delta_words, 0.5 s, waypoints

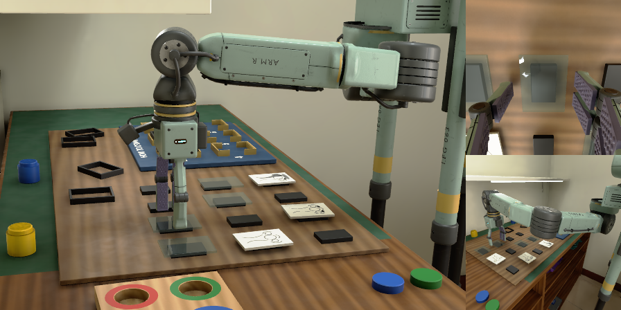R -82 366 976, 0 100 0, -27 0 96, 70. Base. Camera 1209, 1 27 96, 100 -2 0

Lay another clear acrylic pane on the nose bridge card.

R left 1 down 10 away 1 tipaway 0 B500500500
